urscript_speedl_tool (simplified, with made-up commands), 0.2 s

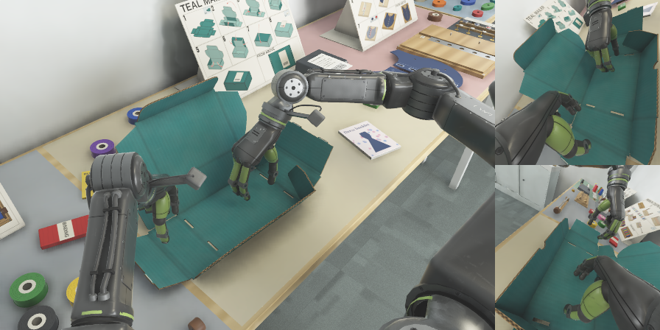R 32 629 673, 8 99 -10, -81 1 -59, 57, tips 15 11 125, 24 83 125, 6 83 125, -10 40 66, -22 39 60. L -139 595 536, 9 99 -5, 1 -5 -100, 57, tips 15 -11 124, 24 -82 125, 6 -83 125, -10 -40 66, -21 -39 60. Base. Camera 669, 1 65 76, 100 -2 0

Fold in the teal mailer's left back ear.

right: speedl(in_tool([-0.019, 0.005, 0.098, 0.04, 0.15, -0.42]), a=5)
right: rq_move(104)
right: set_thumb([0.000, 0.000, 0.000])
right: set_index([0.000, 0.000, 0.000])
right: set_middle([0.000, 0.000, 0.000])
right: set_ring([0.000, 0.000, 0.000])
right: set_little([0.000, 0.000, 0.000])
left: speedl(in_tool([-0.180, 0.044, -0.051, -0.16, 0.49, -0.98]), a=5)
left: rq_move(104)
left: set_thumb([0.000, 0.000, 0.000])
left: set_index([0.000, 0.000, 0.000])
left: set_middle([0.000, 0.000, 0.000])
left: set_ring([0.000, 0.000, 0.000])
left: set_little([0.000, 0.000, 0.000])
set_base([0.000, 0.000, 0.00])
